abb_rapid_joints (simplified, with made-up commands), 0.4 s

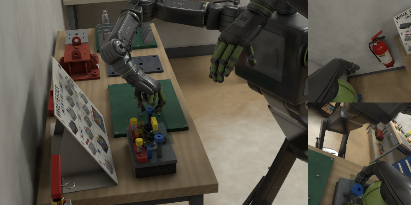R joints 101 47 -109 93 -46 81 81, 409 -186 993, 2 2 -100, -73 69 0, 29, tips 15 25 124, 24 68 125, 7 70 125, -10 41 59, -21 40 53. L joints 128 54 -80 113 95 -100 60, 404 210 1278, 0 0 -100, -100 0 0, 96, tips 15 12 123, 21 -106 124, 4 -106 125, -13 -107 122, -28 -104 102. Torso joints 448. Base. Camera 1109 1028 1766, -45 -76 -47, -85 53 -4
T_ROB_R: MoveAbsJ [101.0,47.0,-108.7,93.3,-45.8,81.0,80.6], v10, fine, tool0;
T_ROB_R: g_MoveTo 29.3;
T_ROB_R: Set_thumb [15.3,24.9,124.1];
T_ROB_R: Set_index [24.0,68.0,125.0];
T_ROB_R: Set_middle [6.8,70.4,125.3];
T_ROB_R: Set_ring [-9.6,40.6,59.0];
T_ROB_R: Set_little [-21.3,39.6,53.2];
T_ROB_L: MoveAbsJ [128.0,53.8,-79.6,112.9,95.0,-100.2,59.7], v10, fine, tool0;
T_ROB_L: g_MoveTo 96.0;
T_ROB_L: Set_thumb [15.0,12.0,123.1];
T_ROB_L: Set_index [21.1,-105.6,124.2];
T_ROB_L: Set_middle [4.0,-106.2,125.3];
T_ROB_L: Set_ring [-12.5,-106.9,121.5];
T_ROB_L: Set_little [-28.1,-104.4,102.2];
Set_torso [447.9];
Set_base [0.0,0.0,0.0];

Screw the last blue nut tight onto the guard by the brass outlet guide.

T_ROB_R: MoveAbsJ [100.8,32.4,-109.0,87.3,-54.9,103.6,42.5], v150, fine, tool0;
T_ROB_R: g_MoveTo 31.0;
T_ROB_R: Set_thumb [15.5,24.7,124.2];
T_ROB_R: Set_index [24.1,69.8,125.0];
T_ROB_R: Set_middle [6.7,69.9,125.3];
T_ROB_R: Set_ring [-9.6,40.2,63.3];
T_ROB_R: Set_little [-21.2,39.2,57.3];
T_ROB_L: MoveAbsJ [128.1,53.8,-79.5,112.9,95.1,-100.3,59.7], v10, fine, tool0;
